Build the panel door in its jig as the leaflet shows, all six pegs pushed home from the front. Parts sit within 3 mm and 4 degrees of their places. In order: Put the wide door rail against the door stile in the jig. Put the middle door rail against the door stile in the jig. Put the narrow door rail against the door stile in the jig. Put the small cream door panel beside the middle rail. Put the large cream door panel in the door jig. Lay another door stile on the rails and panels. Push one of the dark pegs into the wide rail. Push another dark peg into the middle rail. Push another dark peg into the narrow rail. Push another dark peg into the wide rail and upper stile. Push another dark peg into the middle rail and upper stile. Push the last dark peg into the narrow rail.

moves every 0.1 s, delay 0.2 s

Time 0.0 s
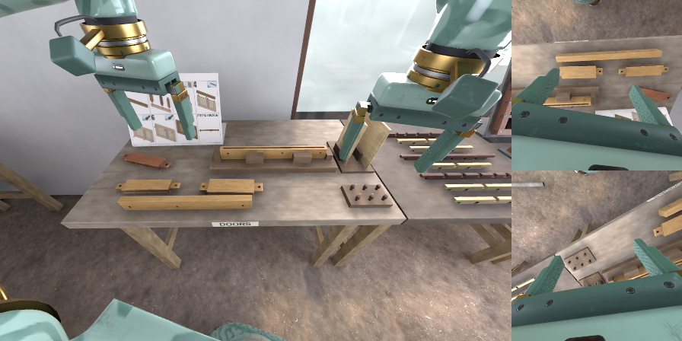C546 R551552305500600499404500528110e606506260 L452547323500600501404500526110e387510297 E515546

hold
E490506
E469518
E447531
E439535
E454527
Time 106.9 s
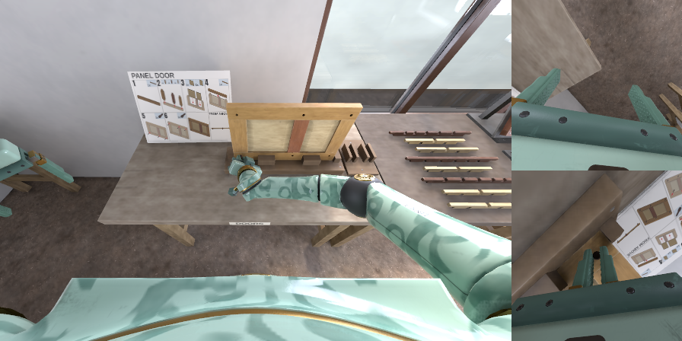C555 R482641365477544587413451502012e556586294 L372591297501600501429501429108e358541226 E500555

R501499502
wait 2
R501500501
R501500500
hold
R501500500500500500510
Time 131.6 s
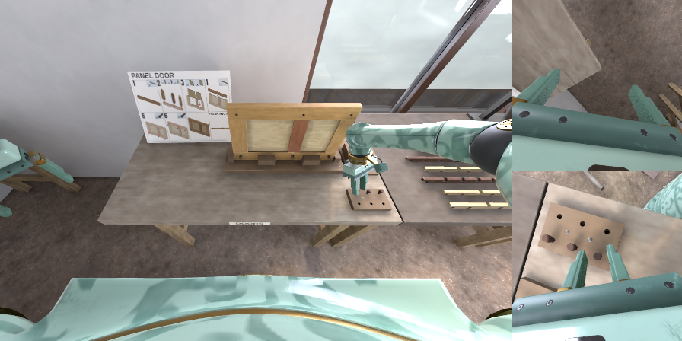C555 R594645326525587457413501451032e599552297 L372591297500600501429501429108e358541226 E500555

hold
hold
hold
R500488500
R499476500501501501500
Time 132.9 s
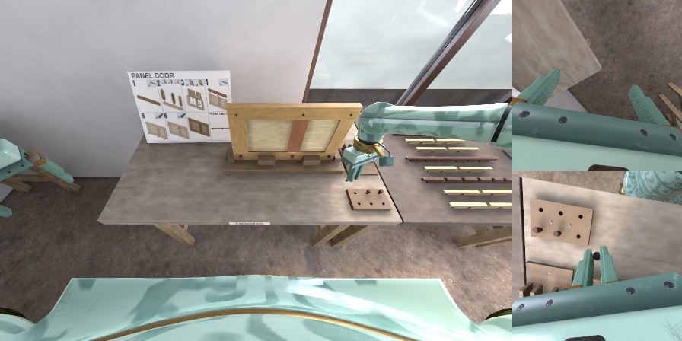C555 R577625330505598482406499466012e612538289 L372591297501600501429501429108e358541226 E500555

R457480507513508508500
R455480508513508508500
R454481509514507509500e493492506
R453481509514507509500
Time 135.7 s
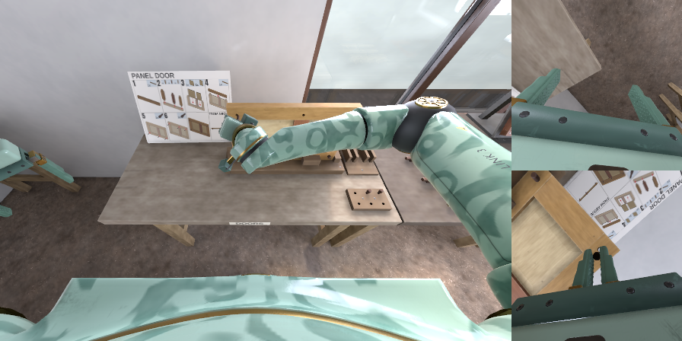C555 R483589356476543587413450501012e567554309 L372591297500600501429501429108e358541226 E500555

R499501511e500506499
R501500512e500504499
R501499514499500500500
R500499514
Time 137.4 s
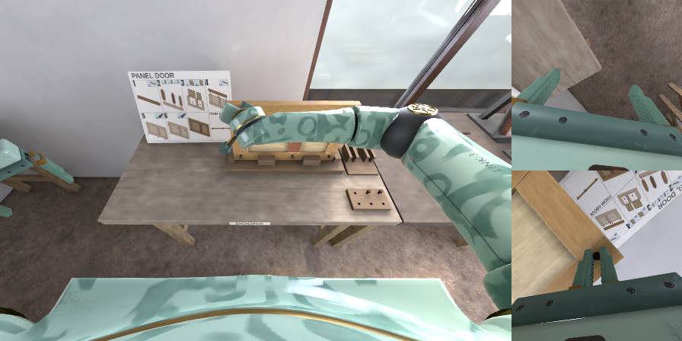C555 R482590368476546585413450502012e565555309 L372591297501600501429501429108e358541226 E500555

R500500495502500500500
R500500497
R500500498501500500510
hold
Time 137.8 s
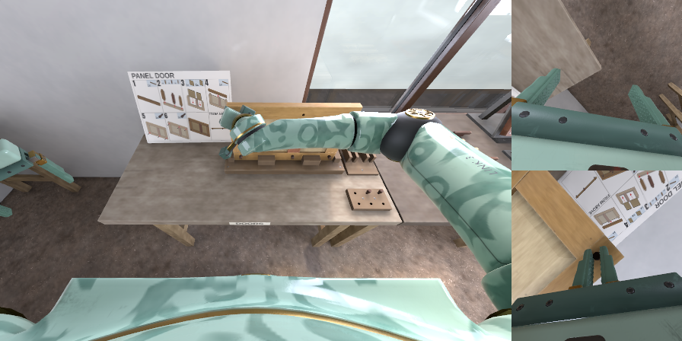C555 R482590366476544586413450501012e566557309 L372591297501600501429501429108e358541226 E500555

hold
hold
hold
hold
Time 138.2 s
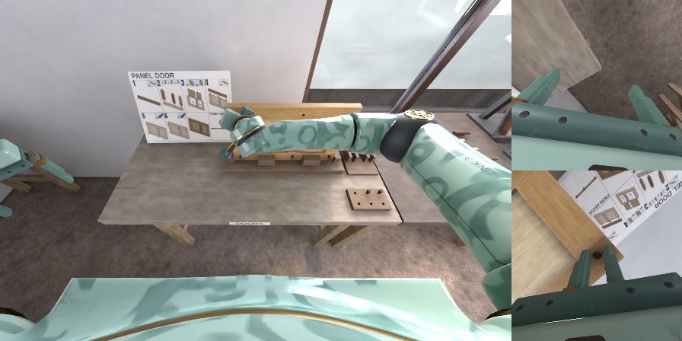C555 R482590366476544587413450501022e566557308 L372591297501600501429501429108e358541226 E500555

R501500487499500500500e502499500
R503501475498499499500e506501499
R510504473494496496500e514497499
R518508477489494493500e522490499
R525511481486493492500e528486497
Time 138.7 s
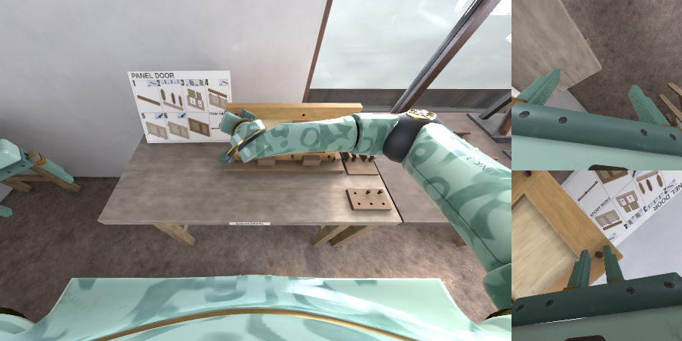C555 R484591358475548584412453500022e569556308 L372591297501600501429501429108e358541226 E500555

R530512483485492492503e532484495
R535513483485492492500e535484493
R539513484486492491500e536485490
R543514486486491491500e538486486
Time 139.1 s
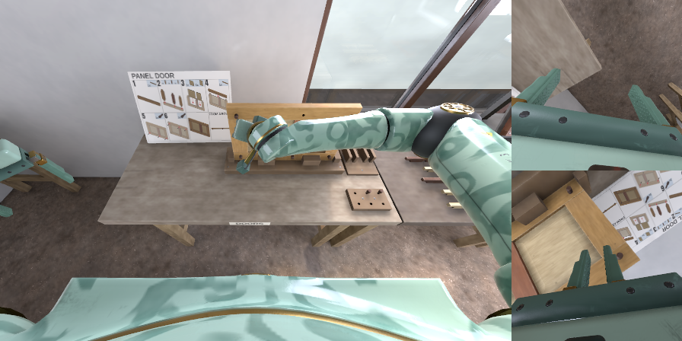C555 R495595351473565571408462499025e583550306 L372591297501600501429501429108e358541226 E500555

R546514487485492492500e536486484
R549514487485492492500e536487481
R551515488485492492503
R551515489486492492500
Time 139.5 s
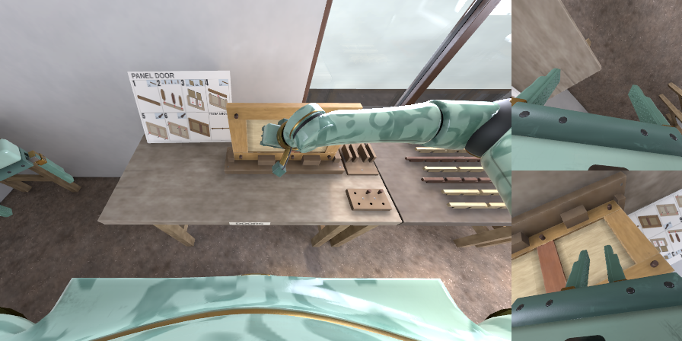C555 R516602343474583549404474494025e599544299 L372591297501600501429501429108e358541226 E500555

R551515490486492492500
R552515491486492492500
R552515491487493492500
R552516492487493492500
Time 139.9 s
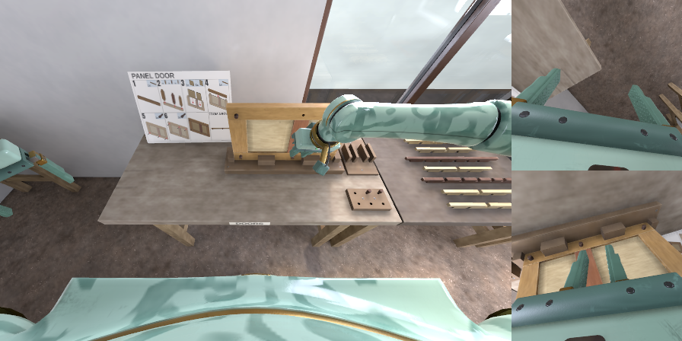C555 R536608339479593531402482487028e611542289 L372591297501600501429501429108e358541226 E500555

R551516492487493492503
R551516492486493492500
R551516493486492492500
R551517494486492492500
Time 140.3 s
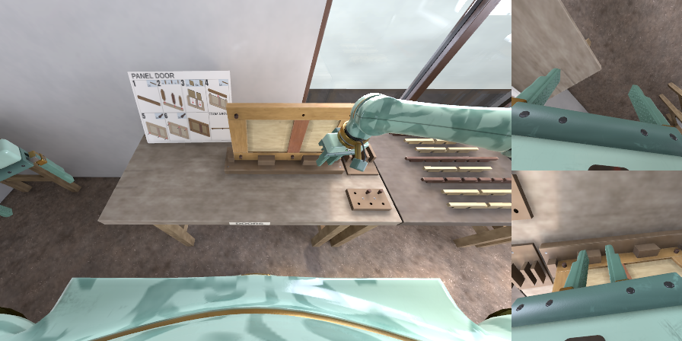C555 R559615335488599510403490479031e617542283 L372591297501600501429501429108e358541226 E500555

R549518494486492491500
R547518493486492491500
R544518494487492491500
R541518495487492491500
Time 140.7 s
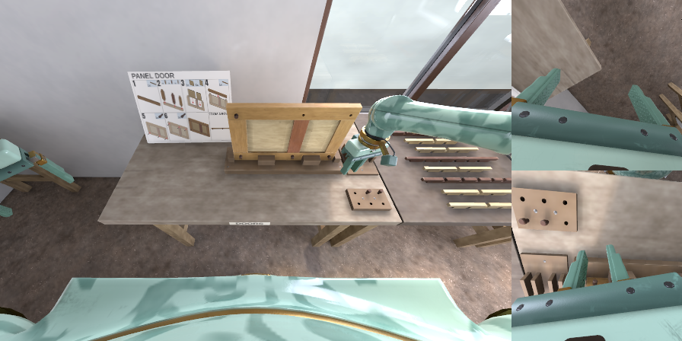C555 R581623332500599487405496469031e617544283 L372591297501600501429501429108e358541226 E500555

R536518495486492491500e486507514
R531518495487492492500e484509516
R526516496488493492500
R519513496490494493500
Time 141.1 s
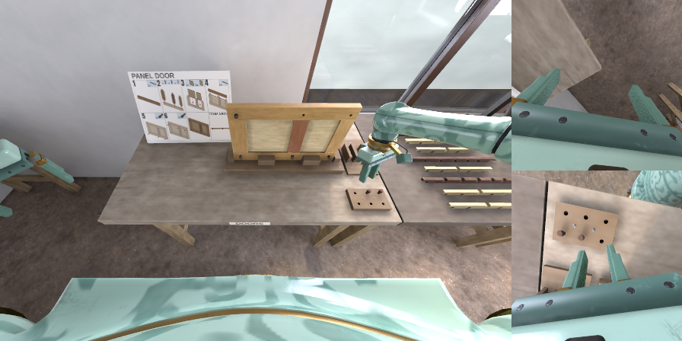C555 R600632329516592465410499456031e612548288 L372591297500600501429501429108e358541226 E500555

R511509497493496495500
R505505498
hold
hold
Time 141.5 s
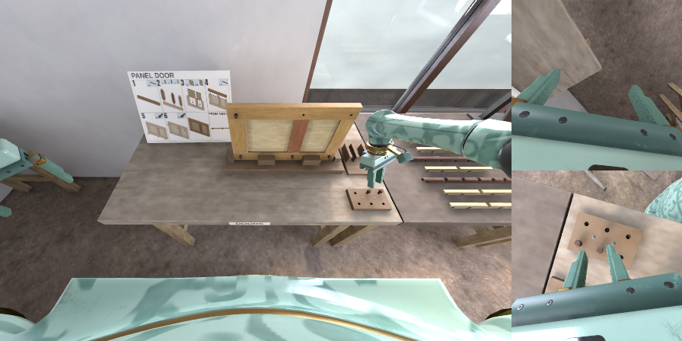C555 R606636328524586456413500451031e606552292 L372591297500600501429501429108e358541226 E500555

R500507497
R500515494501500499500
R499518495
R499517498
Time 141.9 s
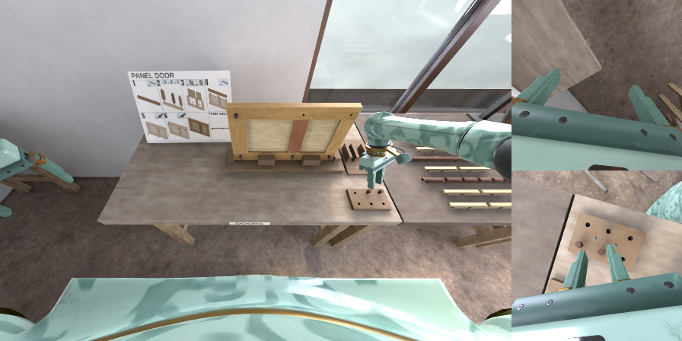C555 R606638327525587457413500451031e606553291 L372591297501600501429501429108e358541226 E500555

R500512499
R500506499500500500469
R500503499
R500502500
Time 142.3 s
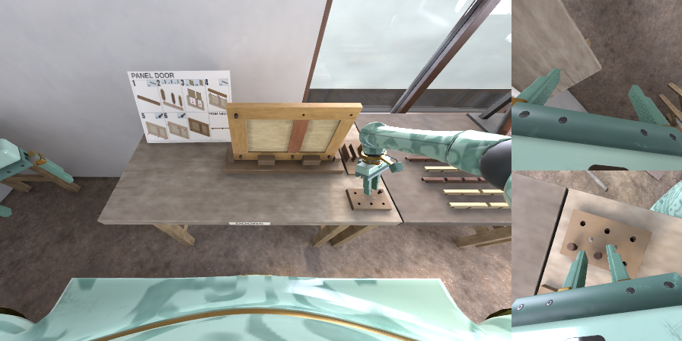C555 R606645326525587457413501451031e605557292 L372591297501600501429501429108e358541226 E500555

hold
hold
hold
hold
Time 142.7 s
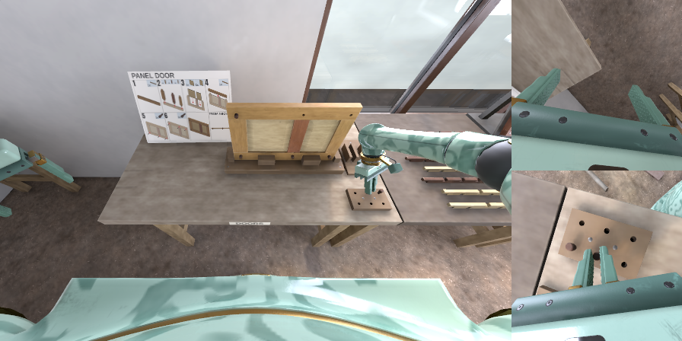C555 R606645326525586457413501451012e604557292 L372591297501600501429501429108e358541226 E500555

R500488500
R500476501502500500500
R495473502507500500500
R489477504513500500500
R483480506516500500500
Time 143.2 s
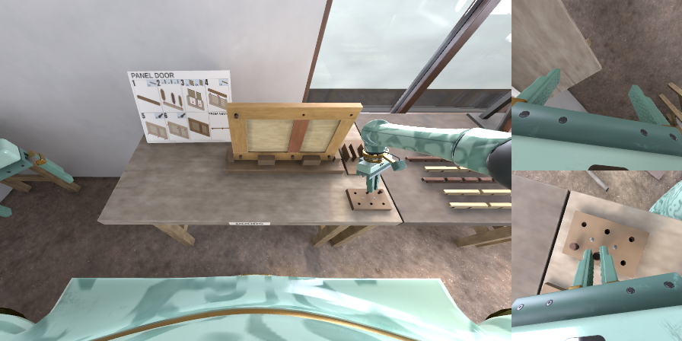C555 R604637327526589462413504451012e609551289 L372591297500600501429501429108e358541226 E500555

R479482508517500501500
R476482509517500501500
R473480509518500500500
R470479509518500500500
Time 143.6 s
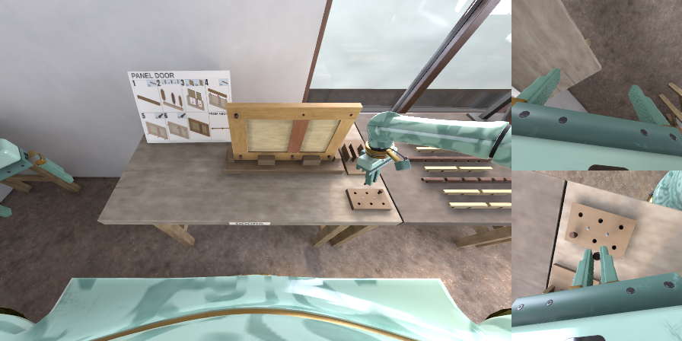C555 R597630330526595483413515453012e616545284 L372591297501600501429501429108e358541226 E500555

R468478509517500500500
R467477510517500500500e497490504
R465476511518500500500e495489507
R464476511518500500500
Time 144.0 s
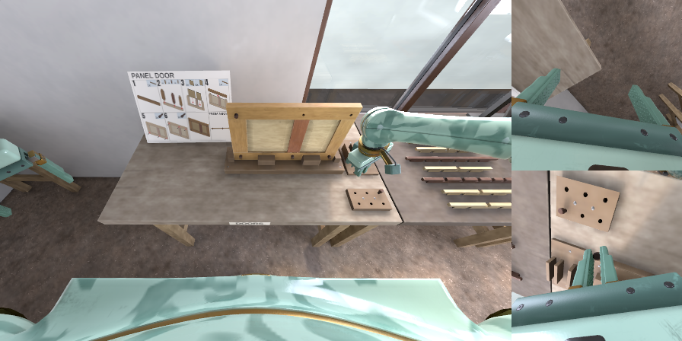C555 R581619335526596512413529460012e617541283 L372591297500600501429501429108e358541226 E500555

R463476511518500501500
R463475512518500501500
R464475511518500500500
R465476511518499500500
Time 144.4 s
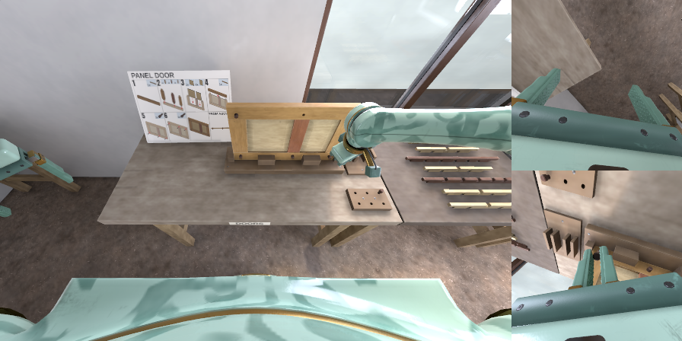C555 R567609339526590535413537468012e612537289 L372590297500600501429501429108e358541226 E500555

R465476512518499500500
R467477512518500500500
R469478511518500500500
R472480511518500500500
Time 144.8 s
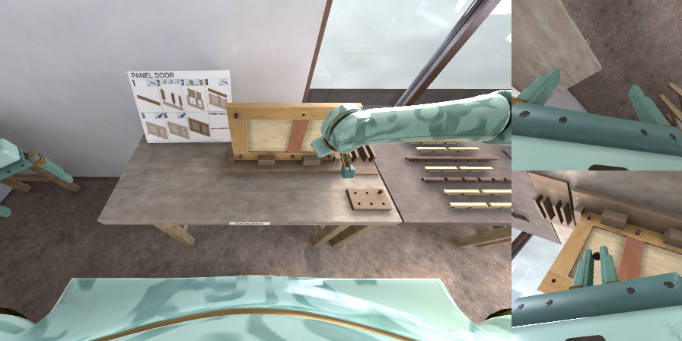C555 R551599345526577559413545479012e602535297 L372590297500600501429501429108e358541226 E500555

R475482511518500500500
R479484510517500500500
R483485509516500500500
R488488508513500500500
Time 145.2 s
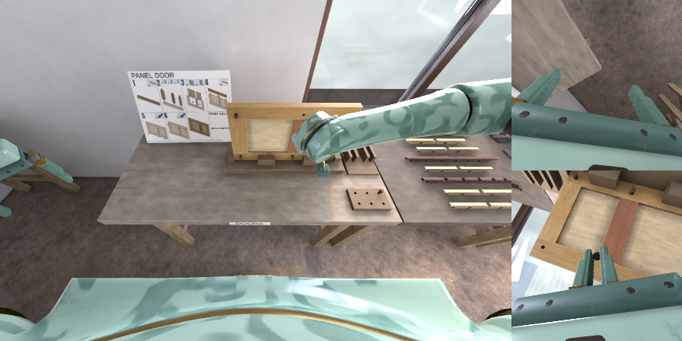C555 R539590350526558577413550492012e592536303 L372590297500600501429501429108e358541226 E500555

R493493505509499500500
R496497502505499500500
R499499500
hold
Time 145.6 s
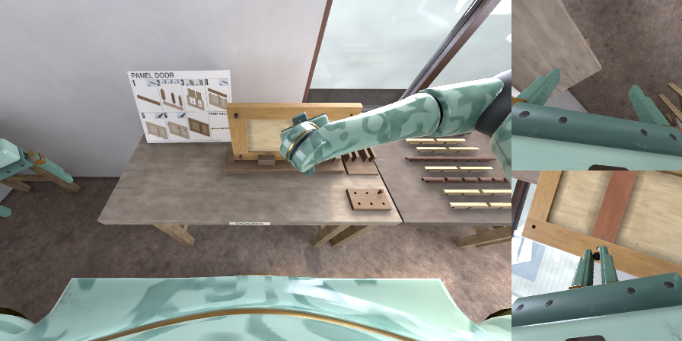C555 R534586353526544586414550500012e587537305 L372591297500600501429501429108e358541226 E500555

hold
R505506504e502499499
R509511508500501501500
R507509509
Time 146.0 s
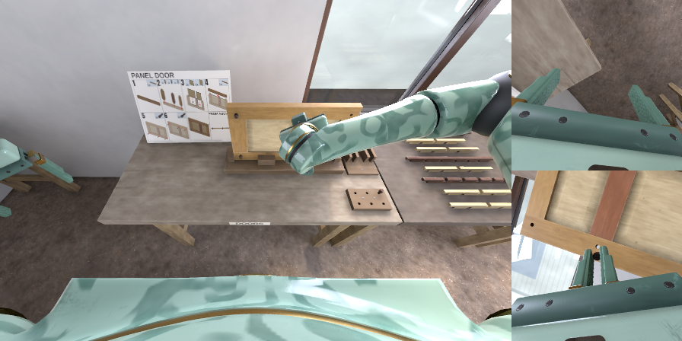C555 R535587354526543586414550501012e588537305 L372591297501600501429501429108e358541226 E500555

R503504509
R501501510
R500499512
R500499514499500500500
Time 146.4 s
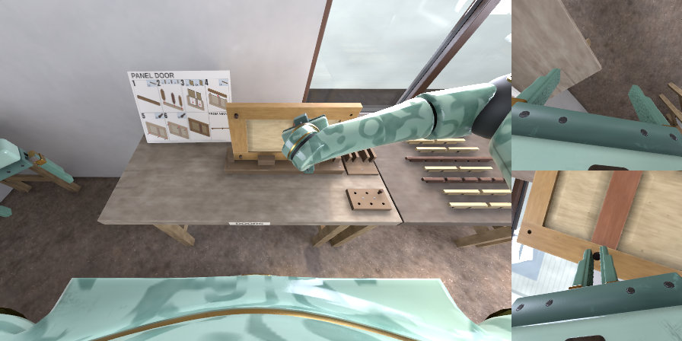C555 R537590359526543586413550502012e588538305 L372591297501600501429501429108e358541226 E500555

R500500515
R500499512498500500500
R500499510497500500500
R500498509497499500500e497493501
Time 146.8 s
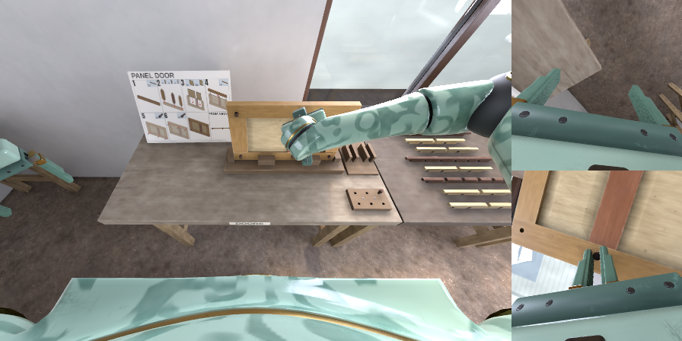C555 R537590365526545585413550501012e587537305 L372591297500600501429501429108e358541226 E500555

R500498508497499500500
R500499505
hold
hold
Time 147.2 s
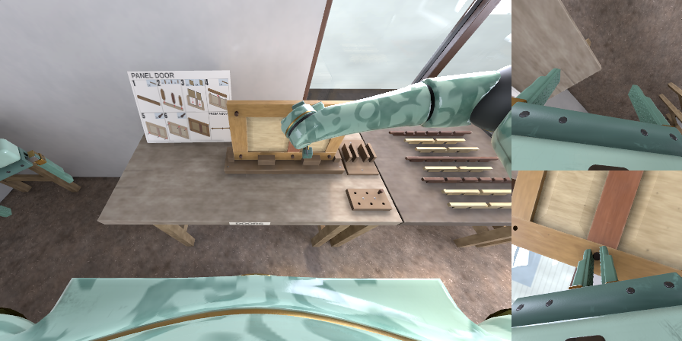C555 R537589368526549583413550498012e587535306 L372590297500600501429501429108e358541226 E500555

hold
R501499499501500500500
R501500497503500500500
R501500496
R500500494503500500500
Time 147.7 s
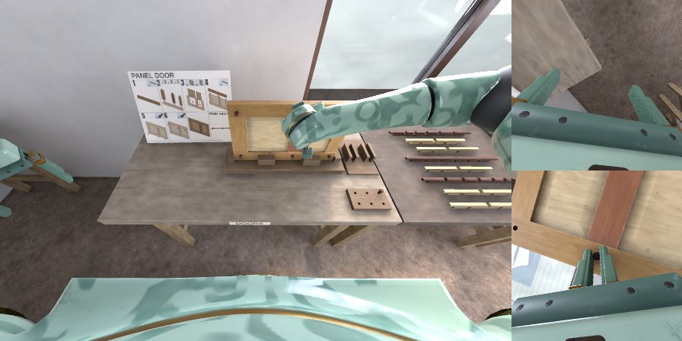C555 R537589367526547584413550499012e587536305 L372591297501600501429501429108e358541226 E500555

R500500494503500500500
R500500495502500500500
R500500497
R500500498501501500510
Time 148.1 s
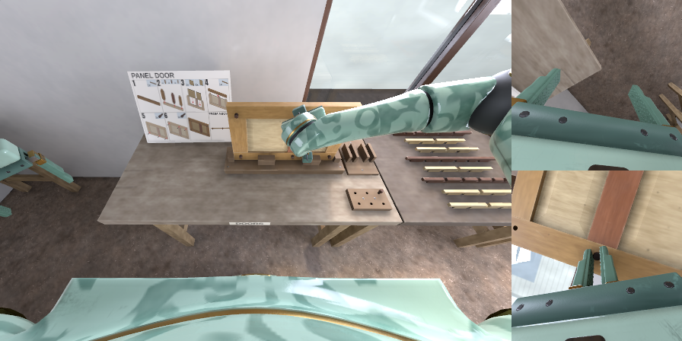C555 R537590365526544586413550500012e588537305 L372591297501600501429501429108e358541226 E500555

hold
R500500500500500500500
hold
hold
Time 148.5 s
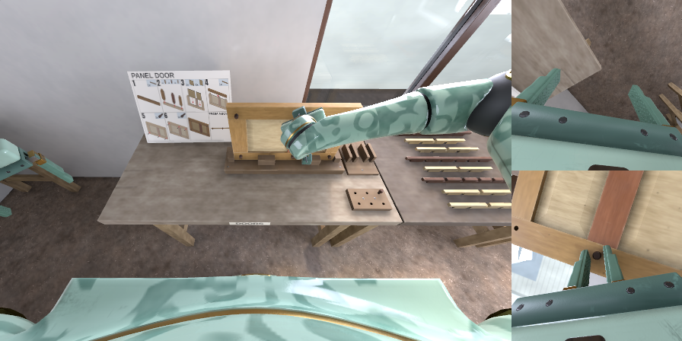C555 R537590365526544586413550501022e587537305 L372591297501600501429501429108e358541226 E500555

hold
R501500487499500500500
R503501476498500500500
R509506476492500500500e511495495
R516510483485500500500
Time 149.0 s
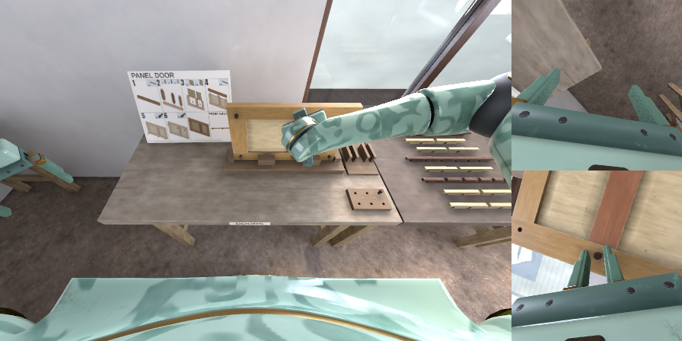C555 R537590359526545585413550500022e589538304 L372591297501600501429501429108e358541226 E500555

R521513486483500500500
R524515487482500500503
R528517488482500500500
R532518487482500500500
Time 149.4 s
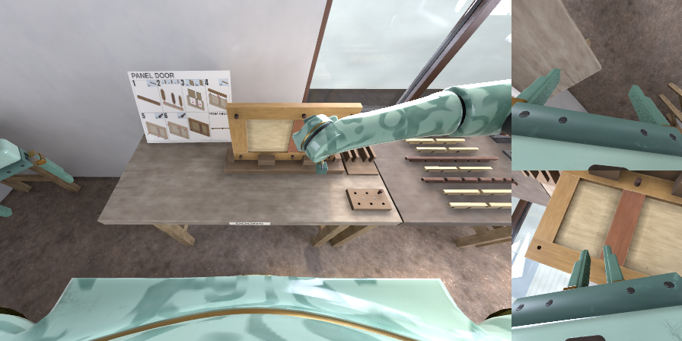C555 R546596353526564572413548488024e597535300 L372591297501600501429501429108e358541226 E500555

R535519487482500500500
R537520487482501500500
R538521486482501500500
R539521486482500500504e520500481
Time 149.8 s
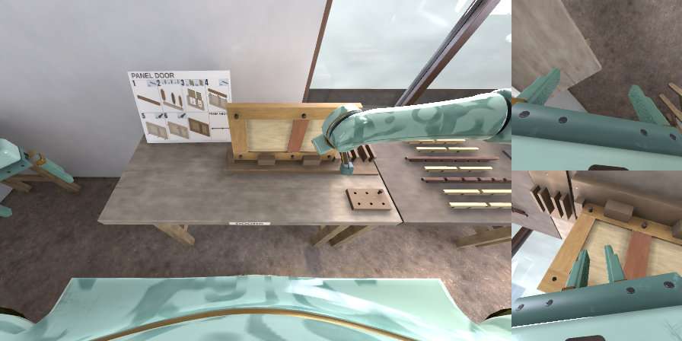C555 R563606346526583549413542474025e609535292 L372591297501600501429501429108e358541226 E500555

R541521487482500500500
R541521487482500499500
R541522487482500499500
R540522487483500500500
